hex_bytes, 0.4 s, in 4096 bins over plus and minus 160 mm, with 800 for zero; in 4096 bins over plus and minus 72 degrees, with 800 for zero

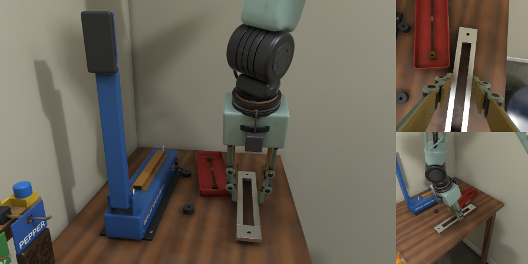R 120 358 630, 5 95 31, 99 0 -14, 47. Camera 400, 0 32 95, 100 -1 0

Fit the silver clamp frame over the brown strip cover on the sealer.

8B26DF65B800800800C7D
